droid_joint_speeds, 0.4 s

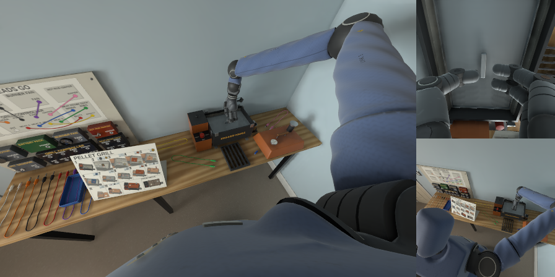R joints 100 41 -126 91 -60 8 -44, 812 -352 136, -1 1 -100, -100 -6 1, 22, tips 0 -23 159, 15 21 160, -15 22 160. Torso joints 868. Base. Head -14 52. Camera 131 -26 847, 60 -15 -79, -25 -97 0

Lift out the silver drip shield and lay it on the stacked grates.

[-0.04, -0.02, 0.00, -0.05, 0.02, -0.01, -0.02, 0.86, 0.000, 0.000, 0.000, 0.000, 0.000, 0.000, 0.000, 0.000, 0.000, 0.000, 0.000, 0.000, 0.000, 0.00, 0.00]
